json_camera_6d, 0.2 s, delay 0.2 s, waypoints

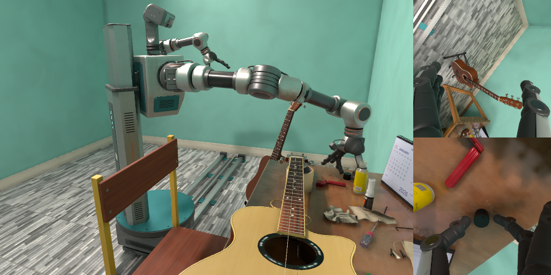R 533 133 1049, 2 95 30, -38 -27 88, 37, tips 0 -28 145, 23 98 133, 0 26 146, -23 98 133. L 78 -419 1803, 53 79 32, 81 -58 8, 126, tips 0 76 145, 23 -74 147, 0 -74 147, -23 -74 147. Base. Camera 471, -2 -96 -29
{"right": {"position": [0.533, 0.133, 1.049], "rotation": [-0.923, 0.130, -0.362, -0.384, -0.267, 0.884], "gripper": 0.037, "thumb": [0.000, -0.028, 0.145], "index": [0.023, 0.098, 0.133], "middle": [0.000, 0.026, 0.146], "ring": [-0.023, 0.098, 0.133]}, "left": {"position": [0.078, -0.419, 1.803], "rotation": [-0.246, -0.218, 0.945, 0.812, -0.578, 0.078], "gripper": 0.126, "thumb": [0.000, 0.076, 0.145], "index": [0.023, -0.074, 0.147], "middle": [0.000, -0.074, 0.147], "ring": [-0.023, -0.074, 0.147]}, "base": [0.000, 0.000, 0.000]}

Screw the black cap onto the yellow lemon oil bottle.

{"right": {"position": [0.533, 0.137, 1.050], "rotation": [-0.920, 0.135, -0.369, -0.392, -0.264, 0.881], "gripper": 0.039, "thumb": [0.000, -0.029, 0.145], "index": [0.023, 0.102, 0.129], "middle": [0.000, 0.028, 0.147], "ring": [-0.023, 0.102, 0.129]}, "left": {"position": [0.078, -0.419, 1.802], "rotation": [-0.246, -0.217, 0.945, 0.812, -0.578, 0.078], "gripper": 0.126, "thumb": [0.000, 0.076, 0.145], "index": [0.023, -0.074, 0.147], "middle": [0.000, -0.074, 0.147], "ring": [-0.023, -0.074, 0.147]}, "base": [0.000, 0.000, 0.000]}
